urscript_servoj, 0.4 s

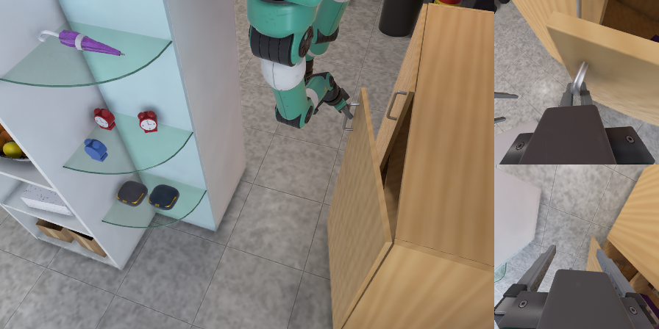R joints 49 15 29 -1 -48 18, 155 -377 723, -5 4 -100, -92 -40 3, 80. L joints -89 13 66 -154 53 131, -78 -238 876, -34 -46 -82, -80 60 0, 12. Torso joints 446. Base. Camera -272 779 1863, 33 -52 -79, -87 -49 -4
servoj([0.8465, 0.2635, 0.5056, -0.0102, -0.8330, 0.3196]) # right
rq_move(0) # right
servoj([-1.5557, 0.2320, 1.1446, -2.6895, 0.9247, 2.2852]) # left
rq_move(217) # left
set_torso([0.446])
set_base([0.000, 0.000, 0.0000])

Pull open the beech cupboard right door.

servoj([0.8448, 0.2617, 0.5038, -0.0132, -0.8296, 0.3233]) # right
servoj([-1.3139, -0.0079, 1.4671, -2.7130, 1.0175, 2.2990]) # left
rq_move(255) # left
set_base([0.000, 0.000, -0.0001])
